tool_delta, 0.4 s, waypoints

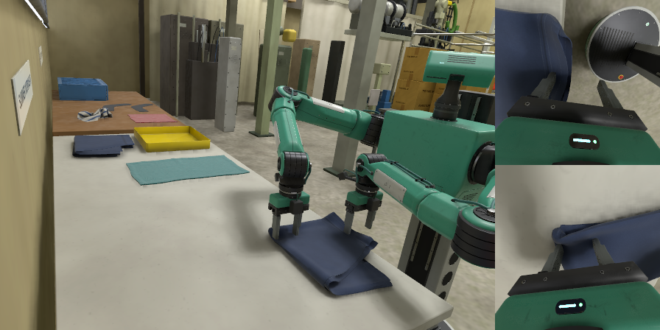R 157 491 859, 2 100 -5, 89 1 45, 60. L 397 494 933, 0 100 0, 88 0 48, 84. Base. Camera 513, 3 32 95, 100 -9 0

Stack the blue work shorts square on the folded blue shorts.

R501500502500500500501 L500517503499500500499 B500500500
